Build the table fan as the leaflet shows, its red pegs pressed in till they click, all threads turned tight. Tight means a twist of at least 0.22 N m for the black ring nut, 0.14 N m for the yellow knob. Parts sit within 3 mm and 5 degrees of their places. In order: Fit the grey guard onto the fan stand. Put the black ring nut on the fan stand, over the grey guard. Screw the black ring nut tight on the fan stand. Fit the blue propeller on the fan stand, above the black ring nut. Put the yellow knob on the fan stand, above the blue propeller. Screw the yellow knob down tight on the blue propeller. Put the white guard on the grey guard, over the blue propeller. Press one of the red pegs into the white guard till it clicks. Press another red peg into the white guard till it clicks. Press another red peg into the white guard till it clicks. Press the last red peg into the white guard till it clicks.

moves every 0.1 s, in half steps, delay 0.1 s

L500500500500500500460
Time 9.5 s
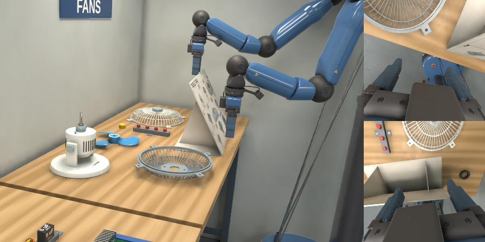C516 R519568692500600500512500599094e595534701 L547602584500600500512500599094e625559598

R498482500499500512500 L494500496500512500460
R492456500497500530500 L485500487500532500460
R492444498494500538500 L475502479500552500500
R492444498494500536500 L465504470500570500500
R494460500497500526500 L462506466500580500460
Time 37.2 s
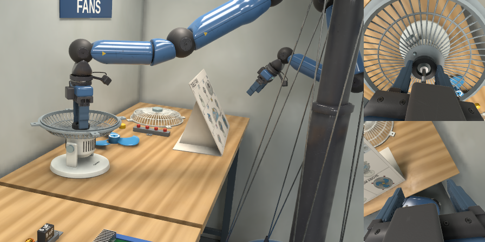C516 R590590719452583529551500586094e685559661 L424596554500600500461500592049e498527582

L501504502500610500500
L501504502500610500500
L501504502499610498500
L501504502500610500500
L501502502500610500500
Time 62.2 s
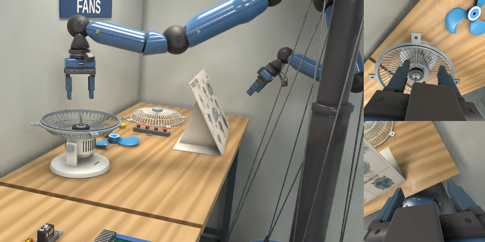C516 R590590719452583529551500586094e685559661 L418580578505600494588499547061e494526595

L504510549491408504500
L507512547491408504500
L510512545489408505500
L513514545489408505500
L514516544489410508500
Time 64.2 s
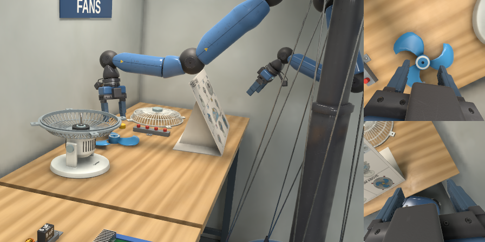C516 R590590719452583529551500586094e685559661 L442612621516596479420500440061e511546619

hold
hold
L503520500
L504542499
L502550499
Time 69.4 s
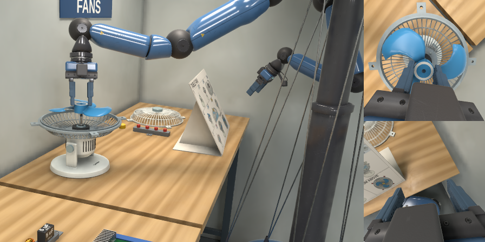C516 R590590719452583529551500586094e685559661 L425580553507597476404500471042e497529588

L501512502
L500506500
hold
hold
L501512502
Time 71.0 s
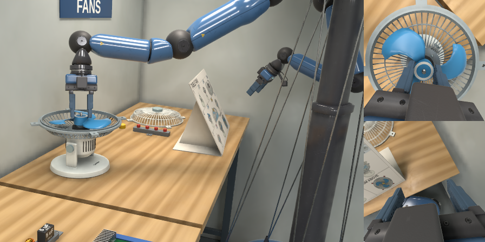C516 R590590719452583529551500586094e685559661 L425589553507597475404500471046e498529588

L500500500
hold
hold
hold
L500472500499500498492
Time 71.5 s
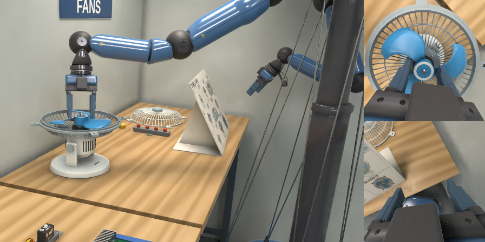C516 R590590719452583529551500586094e685559661 L425590553507597475404500471058e498530589

L497448507500506497500
L487452544508532494500
L479470584516560488500
L476488606518576487500
L478502612518584487500
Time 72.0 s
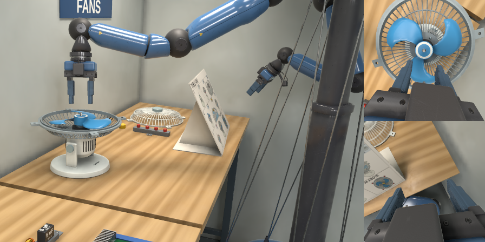C516 R590590719452583529551500586094e685559661 L421580566506598481400507504050e496529592

L482514612519586489500
L486520611520588490500
L492526609520588493500
L498528610519588496500
L504532608519588499500
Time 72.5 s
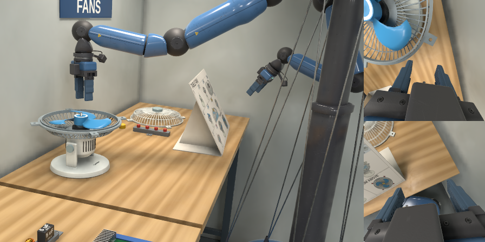C516 R590590719452583529551500586094e685559661 L418585597504600494438507578050e495529603

L508534607518586502500
L514534608517586507500
L518534608519588509500
L524534606517588510500
L531534604515586511500
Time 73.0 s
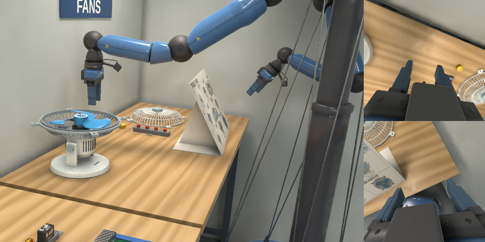C516 R590590719452583529551500586094e685559661 L421595627501600509518491598050e499535614

L538536604515586514500
L541534604516588518500
L547534602514586519500
L550534600514584522500
L553536597515582524500
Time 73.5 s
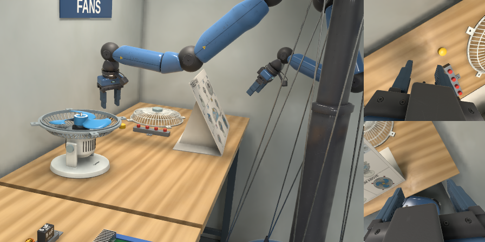C516 R590590719452583529551500586094e685559661 L433605656499597522586489550050e509545623

L552536586512574523500
L535542551508546514500
L513546518504516505500
L501530502
hold
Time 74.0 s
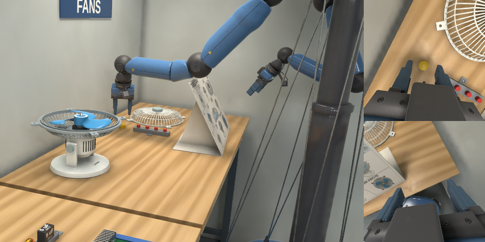C516 R590590719452583529551500586094e685559661 L442616672498595530600500508050e518551627

hold
hold
L504520499
L504542499
L503548500
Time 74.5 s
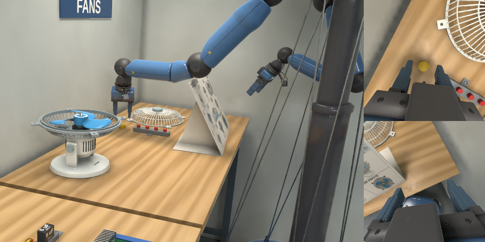C516 R590590719452583529551500586094e685559661 L442620671497595531600500508050e518550627

L500546500
L502538499
L502524499
L502512499
hold
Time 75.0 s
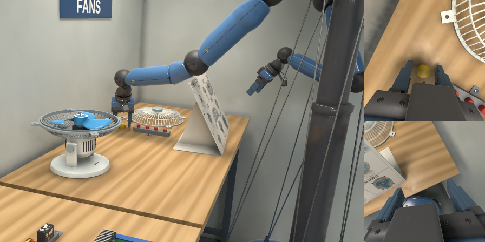C516 R590590719452583529551500586094e685559661 L442630671498595531600500508050e515548628

hold
L500500500500500500465
hold
hold
hold
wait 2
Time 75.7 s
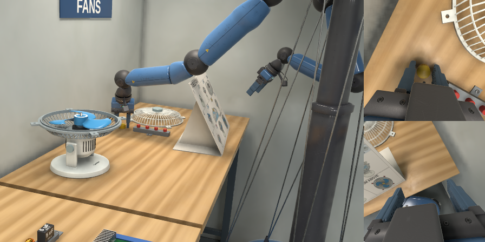C516 R590590719452583529551500586094e685559661 L442630671497595531600500508030e515548628

hold
hold
L500472500
L496446495499498498500
L477440465496480495500
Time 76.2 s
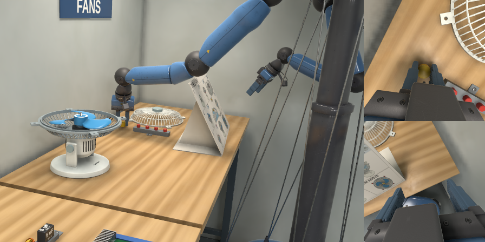C516 R590590719452583529551500586094e685559661 L442624671497595530600500509027e517550627

L455442431491460491500
L446444411490450490500
L445448404490444490500
L449450399489440491500
L452448399488440494500
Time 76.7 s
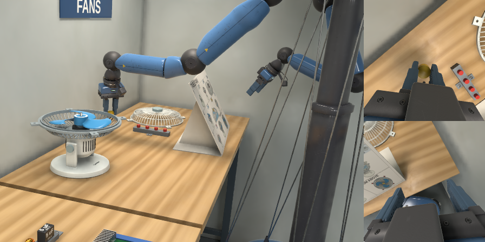C516 R590590719452583529551500586094e685559661 L430611650494598521587495549027e512547622

L458446397489440495500
L462446396489440495500
L468446395490440497500
L473446391492438499500
L479446389493438500500
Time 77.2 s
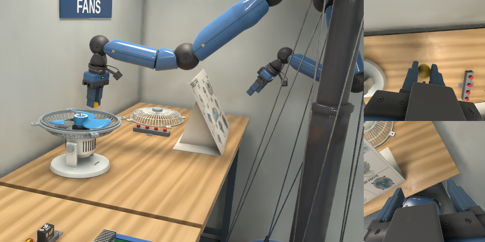C516 R590590719452583529551500586094e685559661 L419596621490599507544498590027e505542613

L482446390492438503500
L488450388492438506500
L494454386493438507500
L499462382494436509500
L505470380494436509500
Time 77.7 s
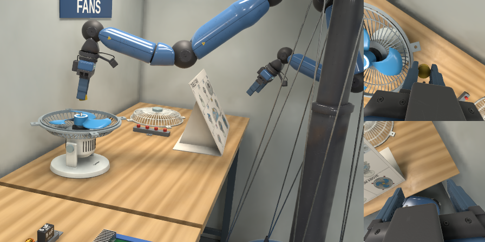C516 R590590719452583529551500586094e685559661 L415582589485599493485505599027e502539602

L512476380495436511500
L517480379495436514500
L521486382496440515500
L523494395496446515500
L516514434497466510500
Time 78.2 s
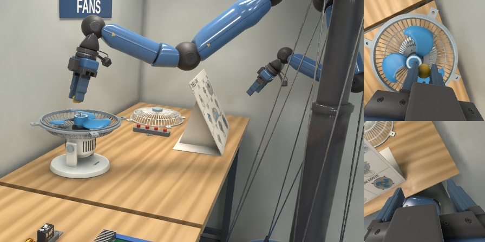C516 R590590719452583529551500586094e685559661 L420576556481596479431502572027e505539590

L507532475498486504500
L501524494
hold
hold
hold
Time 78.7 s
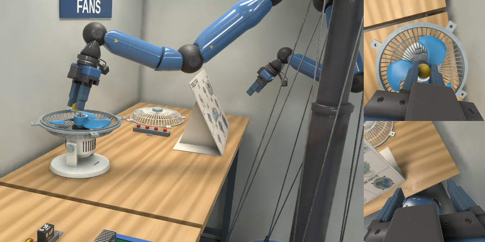C516 R590590719452583529551500586094e685559661 L421581550481595476423501564027e507540588

L509502513
L515504524501500502500
L511508519
L507510510
L502510503
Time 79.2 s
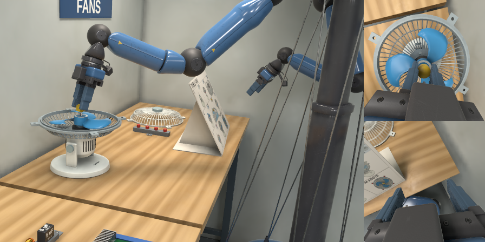C516 R590590719452583529551500586094e685559661 L423582553480595476423500564027e510544590

L500510500
L500512500
L500514500
L500516500
hold
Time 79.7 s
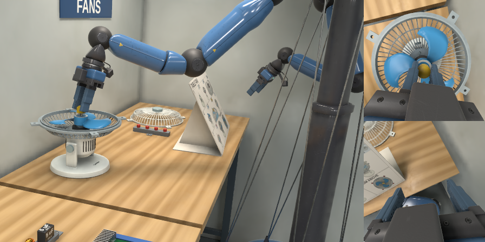C516 R590590719451583529551500586094e685559661 L423584554479595476423499564027e510544590

hold
L498500497
L497488492
L490482483
L486486478
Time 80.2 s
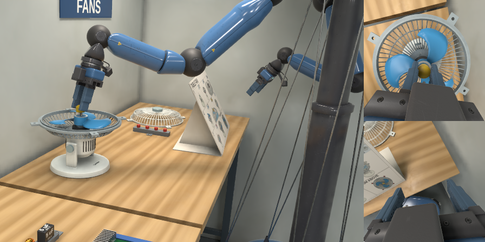C516 R590590719452583529551500586094e685559661 L423582552480595477423500564027e510544590

L491492484
hold
hold
hold
hold
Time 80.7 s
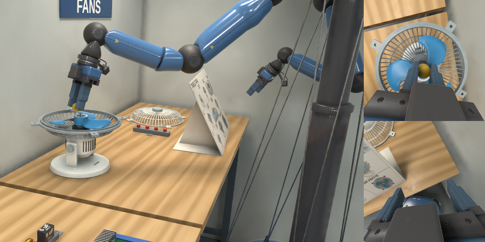C516 R590590719452583529551500586094e685559661 L421581550480595476423500564027e507541588

hold
L509502513
L516504523
L513506518
L507508510
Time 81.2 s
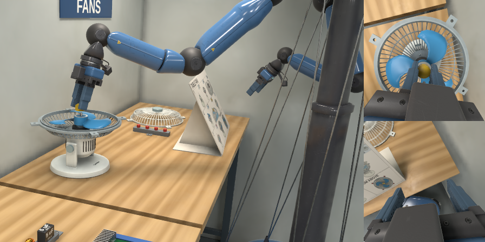C516 R590590719452583529551500586094e685559661 L423582553480595476423500564027e509543589

L501510504
L500514500
L499514498
L502514499
L502516499
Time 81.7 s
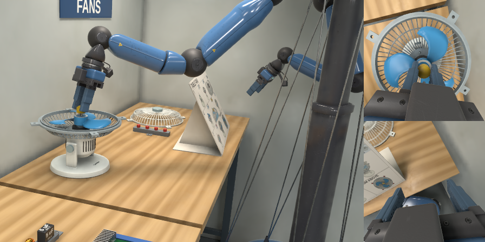C516 R590590719452583529551500586094e685559661 L423584554480595476423500564027e510544590

hold
hold
L499502496
L497488492
L490482483
L485486476
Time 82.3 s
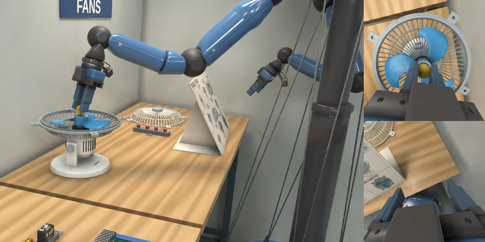C516 R590590719452583529551500586094e685559661 L423583553480595476423500564027e510544590

L491494484
hold
hold
hold
hold
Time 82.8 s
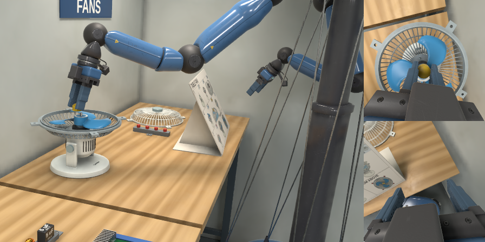C516 R590590719452583529551500586094e685559661 L421581550480595476423500564027e507541588

hold
L508500511
L515502524
L512506521
L507510510
